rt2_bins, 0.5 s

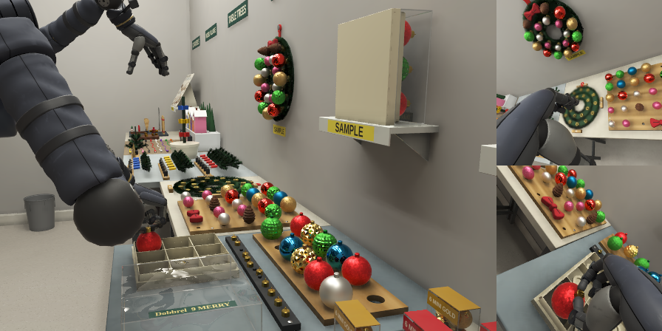R 375 -117 46, 6 -1 -100, 100 -7 6, 2, tips 17 33 106, 18 58 108, 7 43 68, -10 41 61, -22 41 55. L 559 170 427, 0 0 -100, -100 0 0, 96, tips 15 12 123, 21 -106 124, 4 -106 125, -13 -107 122, -28 -104 102. Base. Camera -111 -965 377, 68 72 -18, 73 -69 0

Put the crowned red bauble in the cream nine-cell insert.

0 128 128 128 128 128 128 235 128 124 129 128 134 129 128 128 128 128 128 128 128 128 128 128 128 128 128 128 128 0 128 128 128 128 128 128 128 128 128 128 128 128 128 128 128 128 128 128
